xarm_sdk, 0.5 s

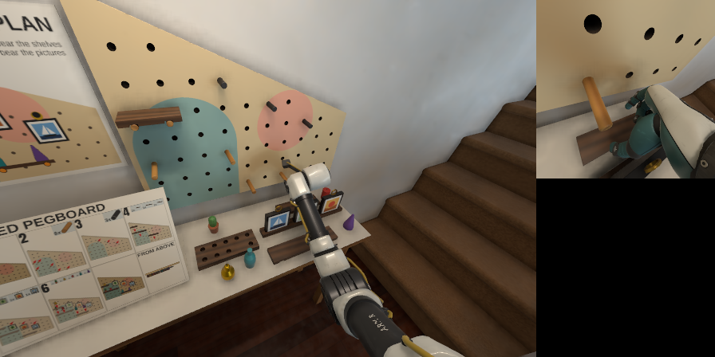R 638 -418 106, 25 16 -96, 69 -73 6, 45, tips 15 6 124, 15 88 126, 6 44 74, -10 40 66, -21 39 60. Base. Head -24 31. Camera 134 -40 638, 71 -34 -61, -40 -91 5
arm.set_servo_cartesian([638.0, -417.9, 106.3, 176.2, -16.8, 44.4])
arm.set_gripper_position(395)
arm.move_thumb(15.0, 6.1, 124.4)
arm.move_index(15.2, 87.6, 125.6)
arm.move_middle(6.1, 43.7, 74.1)
arm.move_ring(-9.8, 40.1, 66.1)
arm.move_little(-21.5, 39.4, 59.8)
base.move(0.0, 0.0, 0.0)
head.move(-23.8, 31.2)

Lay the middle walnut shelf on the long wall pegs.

arm.set_servo_cartesian([647.3, -450.2, 50.5, 178.4, -11.8, 68.0])
arm.set_gripper_position(393)
arm.move_thumb(15.0, 6.3, 124.4)
arm.move_index(15.3, 88.2, 125.5)
arm.move_middle(6.1, 43.7, 74.2)
arm.move_ring(-9.9, 40.6, 65.6)
arm.move_little(-21.1, 39.5, 59.5)
base.move(0.0, -0.1, 0.0)
head.move(-24.0, 31.2)
